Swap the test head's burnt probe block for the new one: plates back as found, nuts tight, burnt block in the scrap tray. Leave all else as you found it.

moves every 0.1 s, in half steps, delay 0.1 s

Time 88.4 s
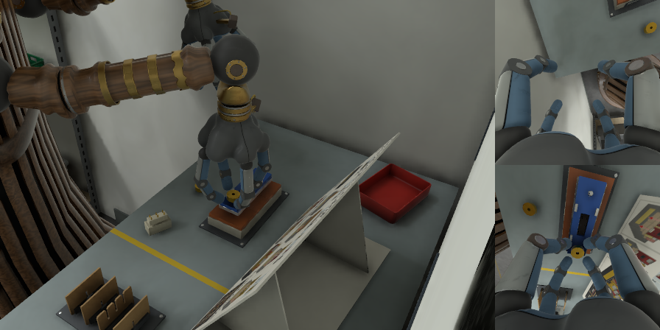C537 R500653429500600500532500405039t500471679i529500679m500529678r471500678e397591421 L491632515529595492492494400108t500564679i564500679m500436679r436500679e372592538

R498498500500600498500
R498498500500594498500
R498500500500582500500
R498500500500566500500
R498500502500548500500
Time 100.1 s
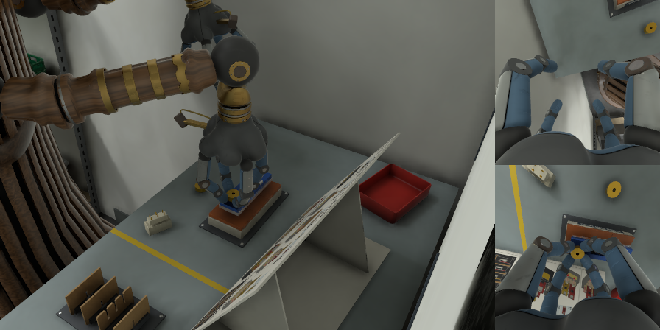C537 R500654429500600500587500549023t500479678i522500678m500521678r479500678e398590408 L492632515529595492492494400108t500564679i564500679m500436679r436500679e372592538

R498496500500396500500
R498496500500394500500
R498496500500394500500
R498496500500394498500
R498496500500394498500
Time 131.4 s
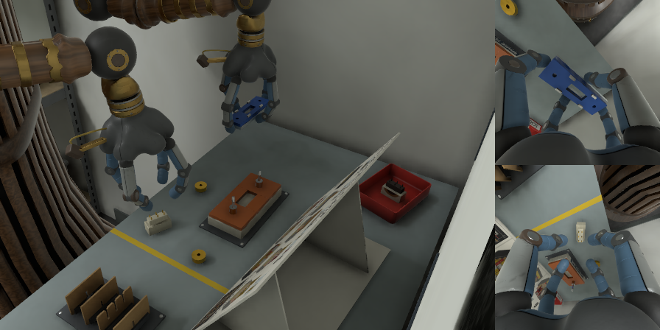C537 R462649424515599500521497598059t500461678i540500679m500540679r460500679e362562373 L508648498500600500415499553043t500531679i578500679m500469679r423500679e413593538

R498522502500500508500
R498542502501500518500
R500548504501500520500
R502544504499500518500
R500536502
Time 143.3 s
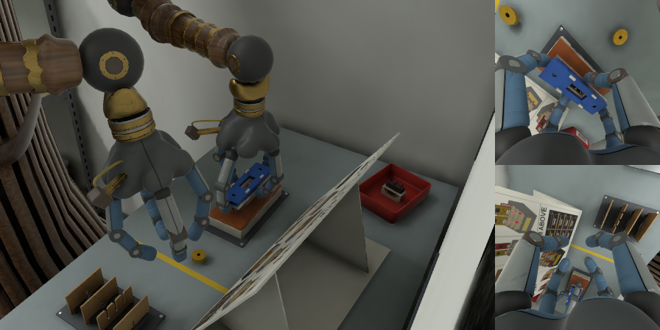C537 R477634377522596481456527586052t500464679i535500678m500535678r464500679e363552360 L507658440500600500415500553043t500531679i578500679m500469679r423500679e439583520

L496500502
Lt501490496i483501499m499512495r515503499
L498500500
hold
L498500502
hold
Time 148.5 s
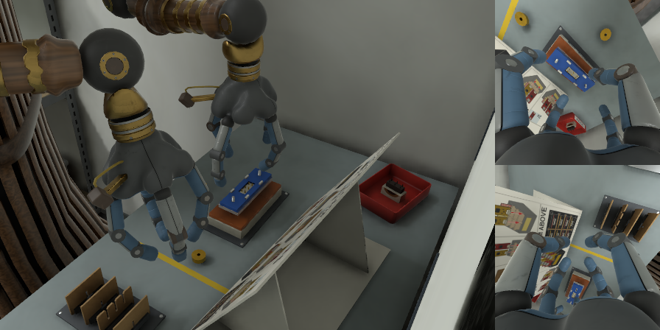C537 R477634377522596481456527586047t500466679i534500679m500533679r467500679e363552360 L505640445505600498416505554065t500542679i587500679m500458679r413500679e434586524

R498498506500498502500 L469484601499500490500
R503504522500490504500 L469490605499500490500
R510512541502482506500 L469492605499500490500
R515518557501474510500 L471494605499498490500
R519522569503470512500 L471494605499498488500
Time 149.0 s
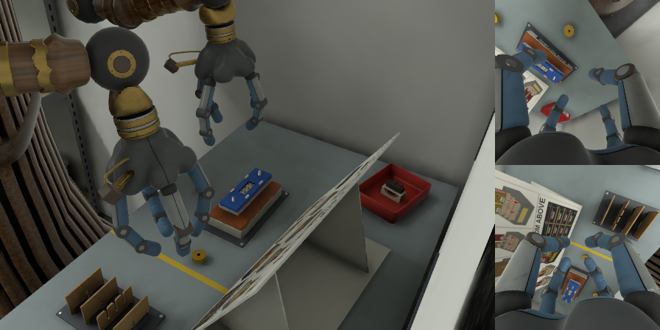C537 R478635381521596483449525582048t500466679i534500679m500533679r467500679e367553358 L498635472515599493417516554065t500542679i587500679m500458679r413500679e407593536

R518526573503468510500 L471494605499500488500
R517530569503466510500 L469494603499500490500
R515540559505466510500 L469494599499500490500
R512548547506470508500 L473494591499500490500
R507546526506476506500e532510496 L478496571500498492500
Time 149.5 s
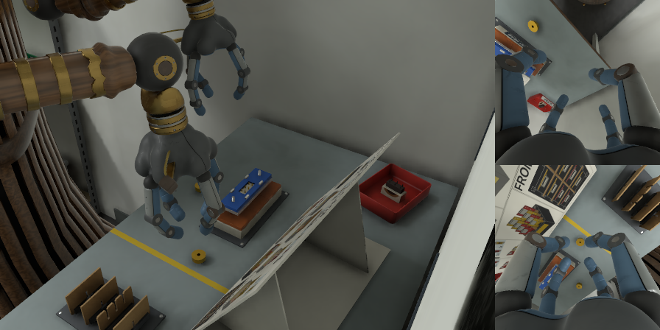C537 R483644400514599492424516563048t500466679i534500679m500533679r467500679e384560353 L491633499525596490419526553065t500542679i587500679m500458679r413500679e379593540

R501536512504482504500 L483496551500498494500
R500520504502490502500 L491498528
hold
hold
hold
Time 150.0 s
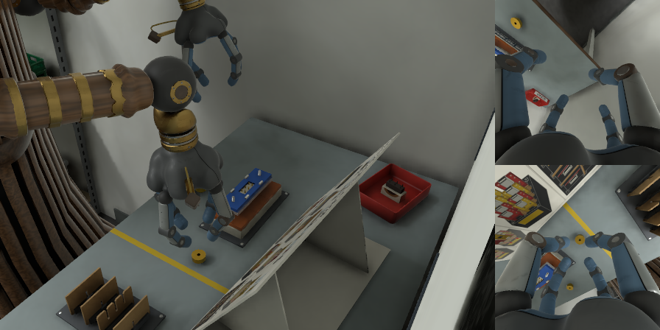C537 R484653403511599496415511552048t500466679i534500679m500533679r467500679e390561352 L488632511529595490420530552065t500542679i587500679m500458679r413500679e369591540

hold
R498516502502488504500
R500536502501476510500
R502546500501472512500
R502546502501472512500
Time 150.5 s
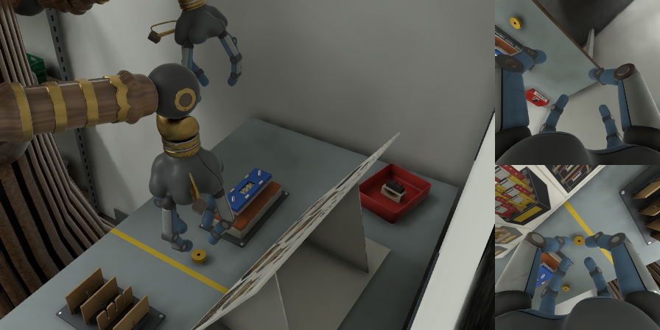C537 R484656403508600498411508545048t500466679i534500679m500533679r467500679e394561350 L488632511529595490420530552065t500542679i587500679m500458679r413500679e370591540

R500536502501478510500
R498528502502486506500
R496522502
R496518502
R498518500
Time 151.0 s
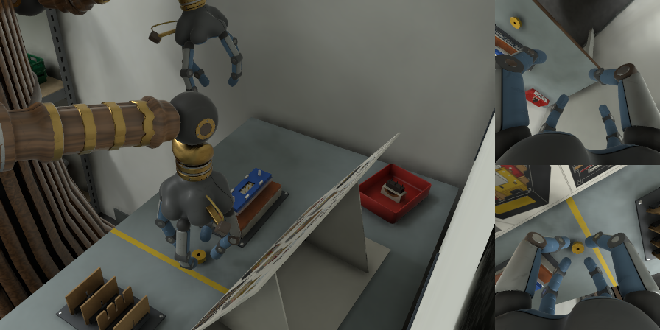C537 R484667404500600500404500529048t500466679i534500679m500533679r467500679e403562348 L488632511529595490420530552065t500542679i587500679m500458679r413500679e370591540

R498516500
R498510500
hold
hold
hold
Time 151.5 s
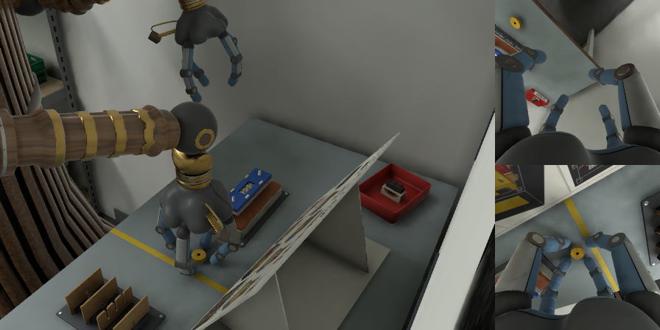C537 R484670403500600500404500529048t500466679i534500679m500533679r467500679e403563349 L488632511529595490420530552065t500542679i587500679m500458679r413500679e370591540

Rt500506500i494500500m500494500r506500500
R498498502t500512500i489500500m500488500r511500500
Rt500513500i487500500m500487500r513500500
hold
Rt500504498i493500497m500493497r507500497
Rt500506496i491500495m500490494r509500495
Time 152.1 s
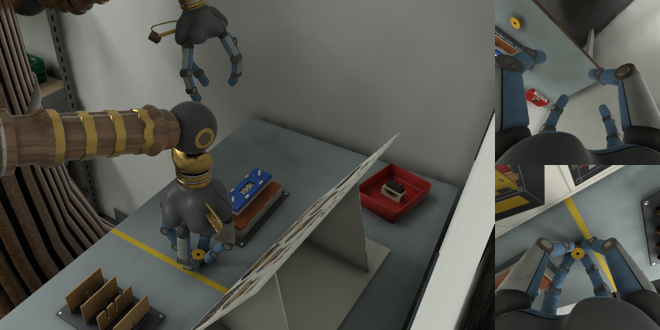C537 R484670404500600500404500529024t500479680i522500680m500522680r478500680e403563349 L488632511529595490420530552065t500542679i587500679m500458679r413500679e370591540

Rt500508495i488500493m500487493r511500493
Ri489500494m500489494
R498488502r510501495
R498472502
R498450500500494500500i490499495
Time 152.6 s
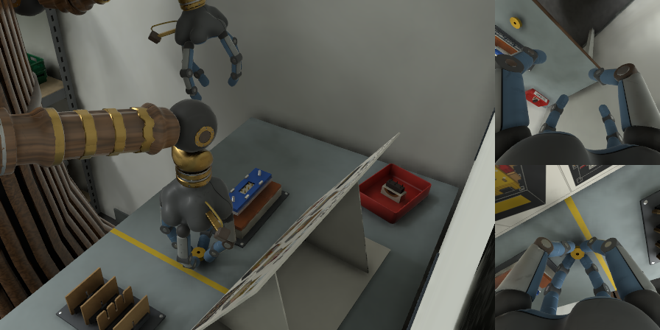C537 R484669404500600500404500529022t500480678i521500678m499521678r479499678e403563349 L488632511529595490420530552065t500542679i587500679m500458679r413500679e370591540

R498426500500482500500
R502414506500476500500e514468467
R507412516500474500500e523474471
R516426533500472500500e543488482
R529450552500472500500m502489494
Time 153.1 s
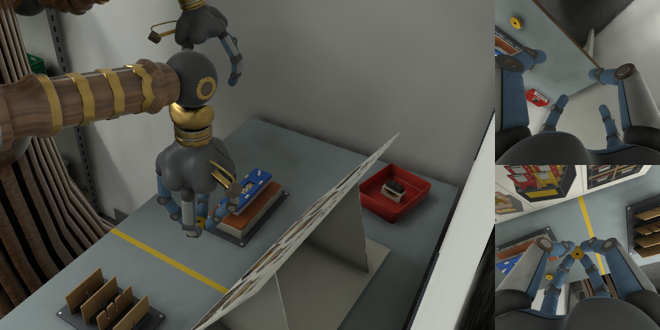C537 R485648406501600500401501511022t500480678i521500678m499521678r479499678e406556342 L488632511529595490420530552065t500542679i587500679m500458679r413500679e370591540

R543472570500472502500
R550488583500470502500
R548502581500472500500
R539510566500476498500
R524518545500482498500
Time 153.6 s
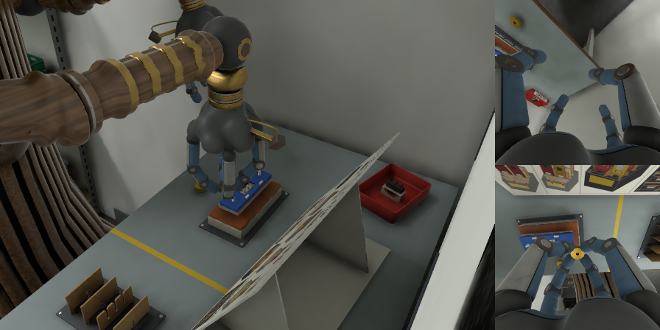C537 R499644426500600500402500482022t500480678i521500678m500521678r479500678e431563348 L488632511529595490420530552065t500542679i587500679m500458679r413500679e370591540

R509526522500490498500
R502522506500496498500
R498510502
hold
hold
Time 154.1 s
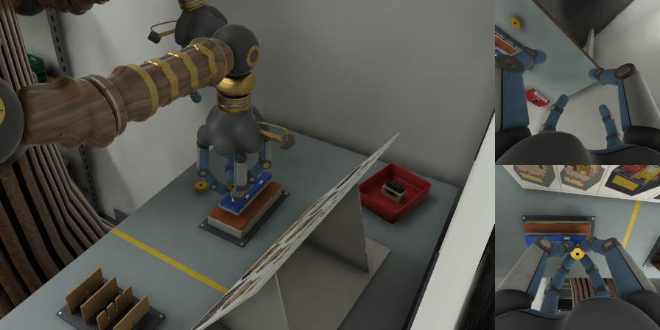C537 R500649429500600500403500477022t500480678i521500678m500521678r479500678e434565350 L488632511529595490420530552065t500542679i587500679m500458679r413500679e369591541

hold
R498506502
R498514502
R498514502
R498512502
R498512502t500508496i491498495m502490495r510502495
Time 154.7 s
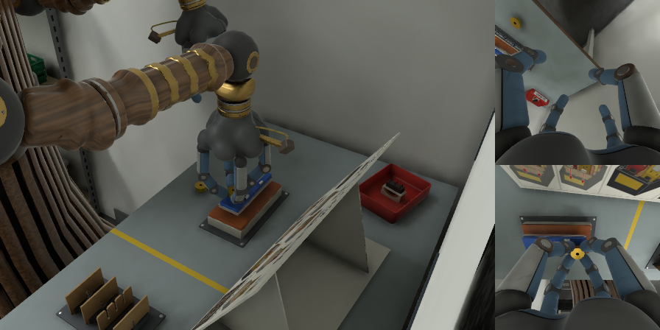C537 R500652429500600500403500477022t500480678i521500678m500521678r479500678e434565350 L488632511529595490420530552065t500542679i587500679m500458679r413500679e370591540

R498510502
R498504502500500500500
hold
hold
R498500502500546500500i489499495r509500496
R498500502500592500500
